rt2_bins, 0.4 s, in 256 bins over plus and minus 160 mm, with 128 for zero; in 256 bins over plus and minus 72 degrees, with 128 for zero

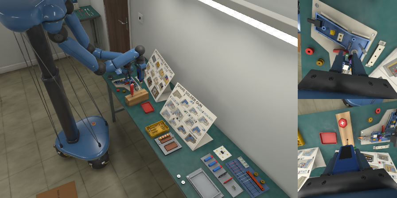R 580 -105 258, 0 0 -100, -40 91 0, 46. L 493 118 62, 0 0 -100, 88 47 0, 26. Base. Camera 403 -1487 1289, 13 72 -68, 99 -17 1

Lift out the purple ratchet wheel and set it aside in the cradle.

0 128 128 128 128 128 128 157 136 124 130 128 128 174 183 128 128 128
